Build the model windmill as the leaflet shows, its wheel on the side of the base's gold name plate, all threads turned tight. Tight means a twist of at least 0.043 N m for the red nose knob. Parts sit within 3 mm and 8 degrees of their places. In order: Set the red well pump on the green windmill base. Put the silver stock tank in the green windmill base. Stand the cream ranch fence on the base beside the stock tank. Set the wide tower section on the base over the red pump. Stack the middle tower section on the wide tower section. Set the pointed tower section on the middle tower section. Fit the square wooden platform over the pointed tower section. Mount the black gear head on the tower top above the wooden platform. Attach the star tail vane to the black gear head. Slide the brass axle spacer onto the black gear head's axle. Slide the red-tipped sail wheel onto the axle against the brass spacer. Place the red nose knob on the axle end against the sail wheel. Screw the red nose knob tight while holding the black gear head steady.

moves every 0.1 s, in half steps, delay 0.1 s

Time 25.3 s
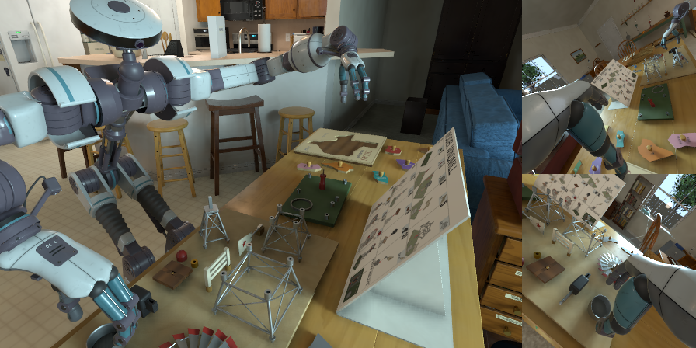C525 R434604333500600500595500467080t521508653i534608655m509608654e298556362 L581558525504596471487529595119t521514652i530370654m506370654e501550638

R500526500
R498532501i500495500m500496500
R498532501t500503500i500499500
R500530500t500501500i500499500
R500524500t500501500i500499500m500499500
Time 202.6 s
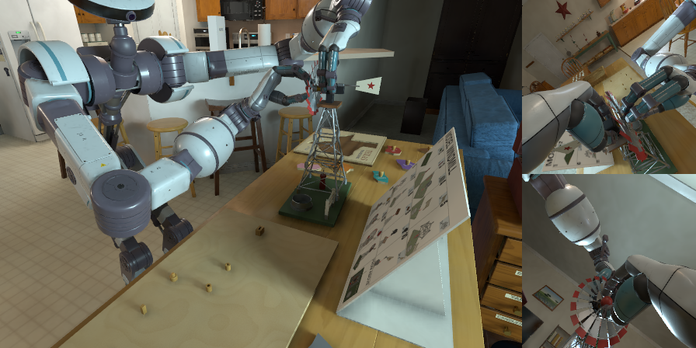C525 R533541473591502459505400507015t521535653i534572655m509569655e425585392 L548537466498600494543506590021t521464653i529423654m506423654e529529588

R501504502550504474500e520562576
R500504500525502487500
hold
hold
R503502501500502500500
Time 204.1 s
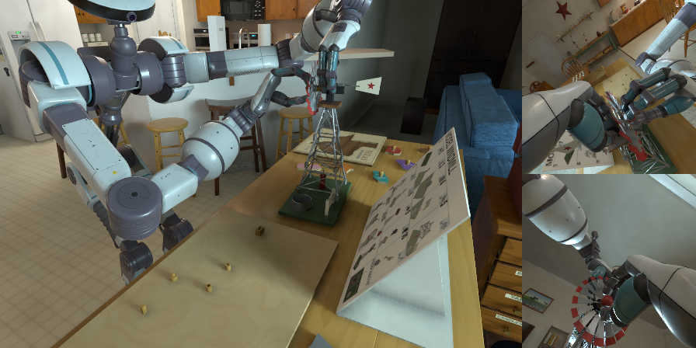C525 R533541473590500457501400503029t521530653i534580655m509578655e427593399 L548537466498600494543506590021t521464653i529423654m506422654e529529588

R500498500410498544500t500499500i500503500m500506500e470356397
R500500500407498547500t500502499m500499500e469362413
R500500500411498546500t500503500e466404436
R498500501413498545500m500499500e470428456
R498500501414498544500e485418470
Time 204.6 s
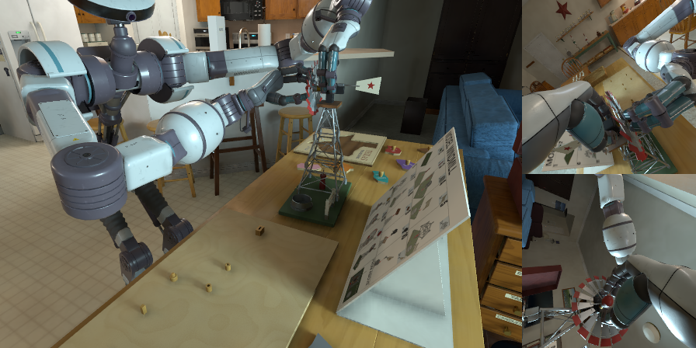C525 R534541473590499456535440572036t521529653i534586654m509586654e421564378 L548537466498600494543506590021t521464653i529423654m506423654e529529588

R499498503416498543500t500501500e497402477
R499500503416498543500e509390492
R501498502414500544500e522388506
R500498500415500546500e535400524
R501498502413500547500e547424538
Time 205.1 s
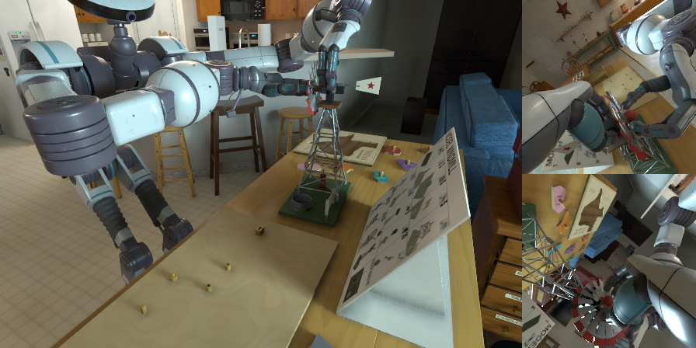C525 R534541473590498457542524587035t521530653i534586654m509586654e421540374 L548537466498600494543506590021t521464653i529423654m506423654e529529588

R501500502407502547500e560440552
R502504504403502549500e568412571
R502502504403502549500
R499502503409504546500
R500496500426506537500
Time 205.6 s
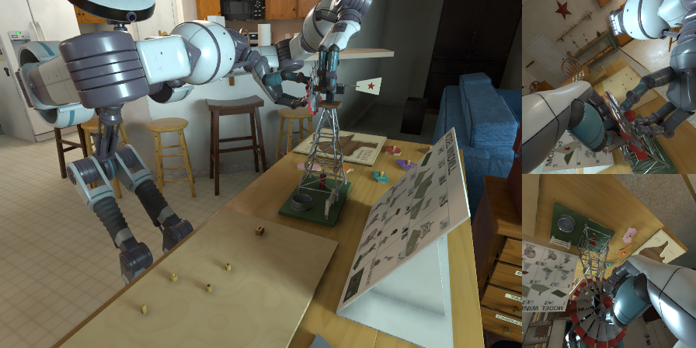C525 R534542473591499459516593533035t521530653i534586654m509586654e434516388 L548537466498600494543506590021t522464653i529423654m506423654e529529588

R500500500448506527500
R501500497474504516500
R501500497
hold
hold
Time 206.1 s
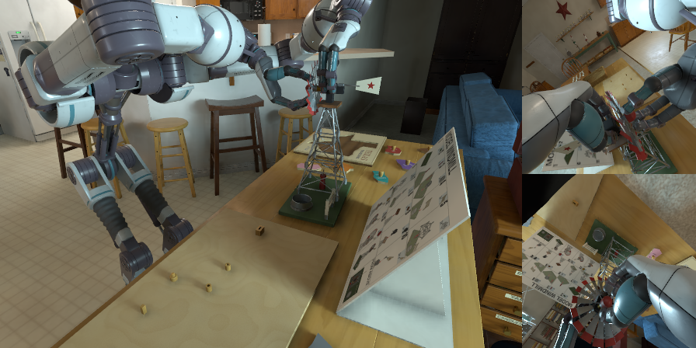C525 R533541473590500457500600501035t521530653i534586654m509586654e441499402 L548537466498600494543506590021t522464653i529423654m506423654e529529588

hold
R501500502502500499500t500502500i500499500m500499500
Rt500505500i500496500m500495500
R500502500504500498500i500496500
Rt500505500i500496500m500495500
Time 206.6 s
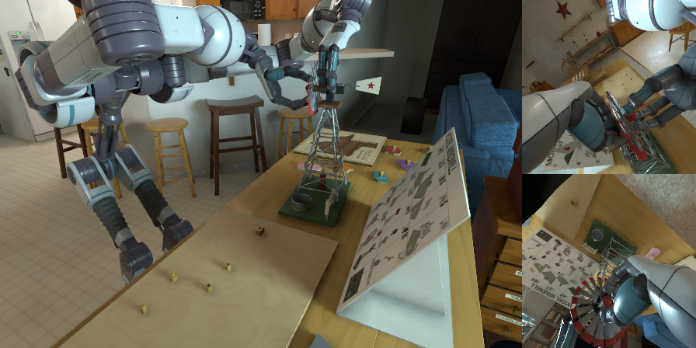C525 R534541474590500457501600502030t521533653i534584654m509583654e441500401 L548537466498600494543506590021t522464653i529423654m506423654e529529588

R500500500504500498500t500499500i500496500m500495500
R500500500503500497500t500499500i500496500m500495500
R502500499505500496500i500496500m500495500
R502500499509500496500i500496500m500495500
R500500500516500493500i500496500m500495500
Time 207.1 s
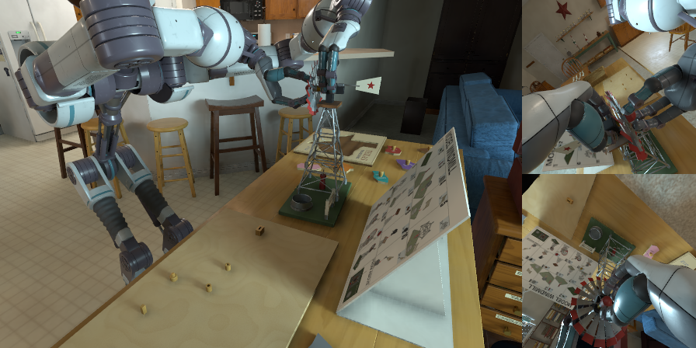C525 R534541474590500457503600506023t521533653i534578654m509576654e440501400 L548537466498600494543506590021t522464653i529423654m506423654e529529588

R500500500526500489500i500495500m500495500
R500500500541500480500i500495500m500495500
R500500500558500472500i500495500m500495500
R499500498574498463500t500504499i499500499m500499499
R498498496585498459500t501509498i499499499m500499498e449634428
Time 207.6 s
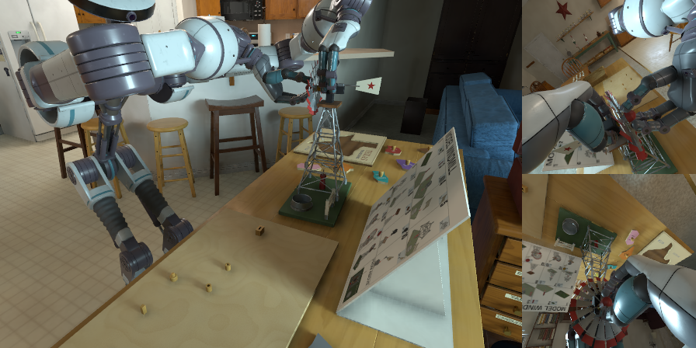C525 R534541474590501456520589542018t521532654i534572655m509570655e437514391 L548537466498600494543506590021t522464653i529423654m506423654e529529588

R500498496589498454500t501512498i499498499m500498498e437606431
R499498498591498454500i499496499m499496498e436572443
R500500500589498454500m499495498e442566453
R500500500587498455500i499495498e457584471
R500502500586498456500e467600484
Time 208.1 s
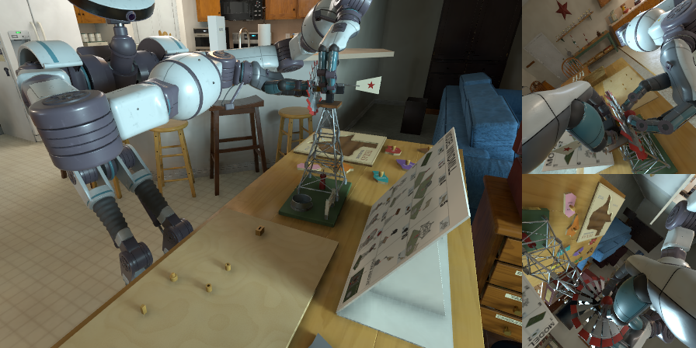C525 R534541473590501456544517588016t521536653i533573655m509570654e423538376 L548537466498600494542506590021t522464653i529423654m506423654e529529588

R499502498584498457500e474610496
R499502498584498457500e487604510
R500502500583498455500e501588523
R502504499585500454500e520566535
R500504500591500454500e531576552
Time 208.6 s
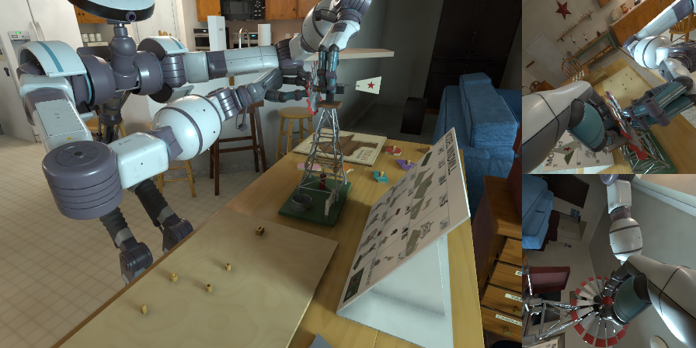C525 R534541473590502457534436569015t521536653i533573654m509570654e419563377 L548537466498600494543506590021t522464653i529423654m506423654e529529588

R501502502595502452500e536616578
R501502502597502451500e535644605
R500504500591502454500e532638617
R500504500573504462500
R501504502553504472500e523566582
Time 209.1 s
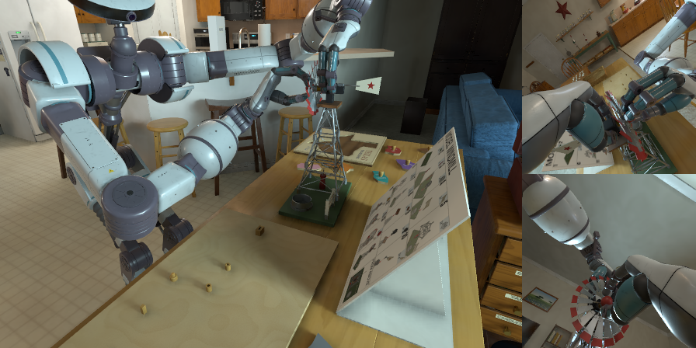C525 R533541473591501459498400494015t521536653i533573654m509570654e426591397 L548537466498600494543506590021t522464653i529423654m506423654e529529588

R501502502529504485500
Li501509498
hold
Rt501506498i500496499m500497499
hold
